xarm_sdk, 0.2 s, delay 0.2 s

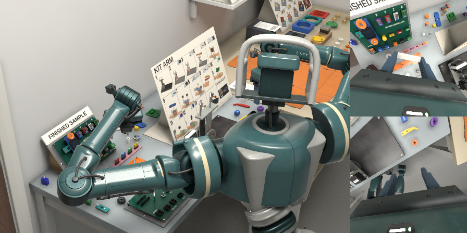R 401 -207 956, 0 -1 -100, 31 -95 0, 64. L 369 334 970, 53 0 -85, 0 -100 0, 56. Base. Camera -1003 693 1935, 78 -31 -54, -37 -93 0
right.set_servo_cartesian([401.1, -206.6, 956.1, 179.7, 0.3, 17.8])
right.set_gripper_position(497)
left.set_servo_cartesian([369.2, 333.6, 969.6, -180.0, -31.7, 0.1])
left.set_gripper_position(435)
base.move(0.0, 0.0, 0.0)

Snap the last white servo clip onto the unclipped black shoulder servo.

right.set_servo_cartesian([401.1, -206.7, 956.1, 179.7, 0.3, 17.8])
left.set_servo_cartesian([349.3, 243.0, 1033.4, -180.6, -31.4, 10.7])
left.set_gripper_position(348)
base.move(-0.1, -0.1, 0.0)
